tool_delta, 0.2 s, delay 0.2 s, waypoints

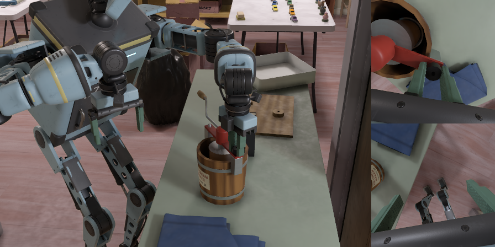R -194 595 1023, 0 100 0, -87 0 -49, 110. L 121 692 1077, 0 100 -1, 54 -1 -84, 24. Base. Camera 902, -2 49 87, 100 3 0

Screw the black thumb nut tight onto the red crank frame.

R500499499500501499500 L502499500500498600476 B501500500
